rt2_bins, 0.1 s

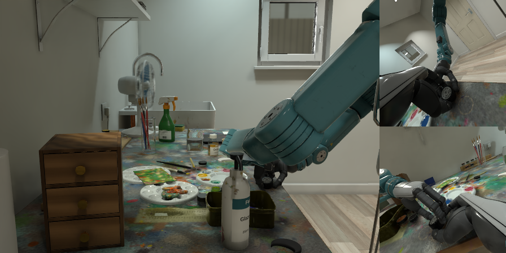R 445 67 773, -27 86 -43, 96 29 0, 18, tips 15 22 124, 16 66 124, 6 43 72. L 448 76 782, 8 -37 -93, -18 91 -38, 24, tips 13 -26 123, 25 -69 125, 6 -62 125. Camera -105 931 1122, 71 -69 -17, -70 -72 0

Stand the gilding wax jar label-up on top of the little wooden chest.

0 128 128 128 128 128 128 196 127 120 130 127 136 130 128 128 130 128 128 128 129 127 128 230 128 128 128 128 128 128 128 128 128
